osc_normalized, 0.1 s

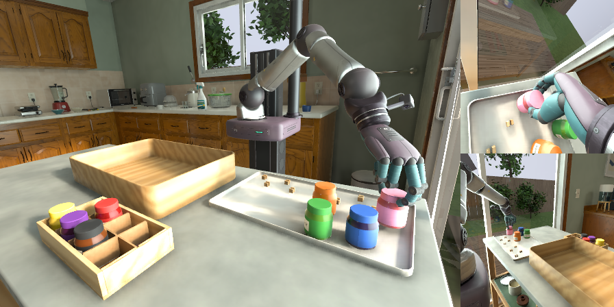R 486 563 80, 0 0 -100, 72 70 0, 37, tips 15 23 124, 24 75 125, 6 75 124, -10 40 63, -21 39 57. Base. Camera 1013 546 298, -78 -56 -27, -57 82 -5

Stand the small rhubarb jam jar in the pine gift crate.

[0.049, -0.060, 0.105, -0.002, 0.002, -0.007, 0.54, 0.000, 0.000, 0.000, 0.000, 0.000, 0.000, 0.000, 0.000, 0.000, 0.000, 0.000, 0.000, 0.000, 0.000, 0.000, 0.000, 0.000, 0.000]
